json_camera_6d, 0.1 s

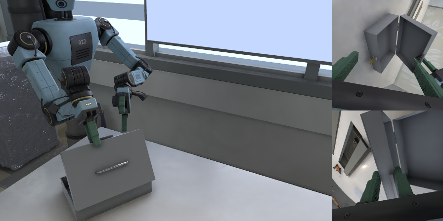R -209 96 825, 32 94 -10, -44 24 87, 29. L -167 37 1086, 6 79 -60, 5 -61 -79, 110. Camera 653, 1 -90 -43
{"right": {"position": [-0.209, 0.096, 0.825], "rotation": [-0.842, 0.230, -0.488, -0.437, 0.238, 0.867], "gripper": 0.029}, "left": {"position": [-0.167, 0.037, 1.086], "rotation": [0.997, -0.023, 0.076, 0.046, -0.608, -0.793], "gripper": 0.110}}

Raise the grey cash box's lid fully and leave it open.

{"right": {"position": [-0.186, 0.106, 0.791], "rotation": [-0.842, 0.225, -0.491, -0.452, 0.203, 0.869], "gripper": 0.022}, "left": {"position": [-0.167, 0.037, 1.086], "rotation": [0.997, -0.023, 0.075, 0.046, -0.607, -0.793], "gripper": 0.110}}
